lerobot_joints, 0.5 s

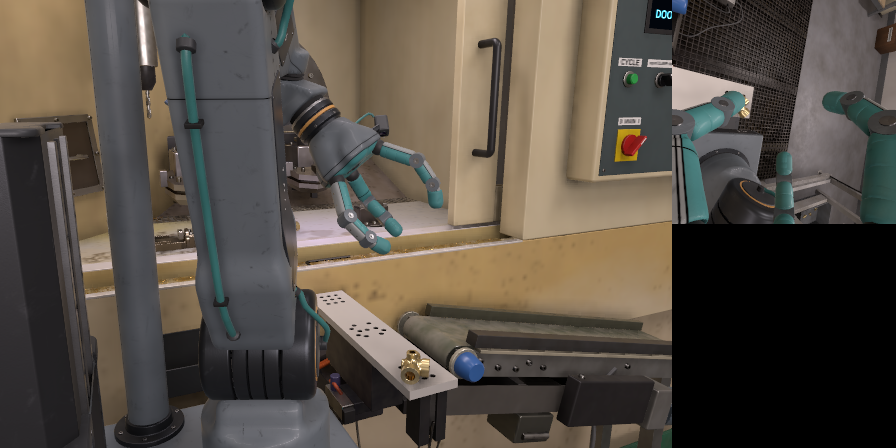R joints -67 -29 137 -73 105 142, 247 31 1102, 51 -43 -74, -27 -90 33, 80, tips 0 -48 146, 41 24 147, -41 24 147. Torso joints 428. Camera -68 -499 1238, 38 90 -22, 92 -39 0
{"j1.pos": -66.8, "j2.pos": -28.9, "j3.pos": 137.5, "j4.pos": -73.0, "j5.pos": 105.2, "j6.pos": 141.6, "grip.pos": 56, "thumb_x.pos": 0.0, "thumb_y.pos": -48.4, "thumb_z.pos": 146.5, "index_x.pos": 41.3, "index_y.pos": 24.2, "index_z.pos": 146.8, "middle_x.pos": -41.3, "middle_y.pos": 24.1, "middle_z.pos": 146.8, "t1.pos": 427.7}

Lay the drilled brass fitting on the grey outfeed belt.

{"j1.pos": -66.7, "j2.pos": -28.7, "j3.pos": 138.6, "j4.pos": -72.4, "j5.pos": 103.8, "j6.pos": 143.1, "grip.pos": 57, "thumb_x.pos": 0.0, "thumb_y.pos": -48.7, "thumb_z.pos": 146.5, "index_x.pos": 41.6, "index_y.pos": 24.4, "index_z.pos": 146.8, "middle_x.pos": -41.6, "middle_y.pos": 24.3, "middle_z.pos": 146.8, "t1.pos": 385.9}
